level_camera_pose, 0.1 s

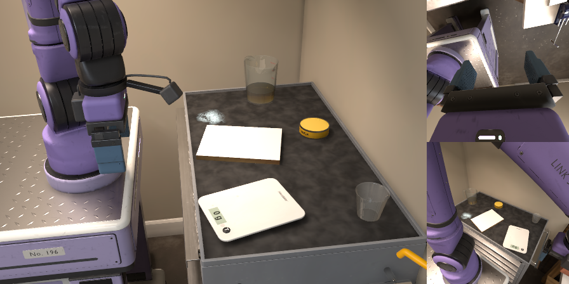R -170 367 595, 0 100 0, 10 0 -99, 94. Camera 714, -2 52 85, 100 4 0
R457592399500600500510500401094

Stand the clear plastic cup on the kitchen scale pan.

hold
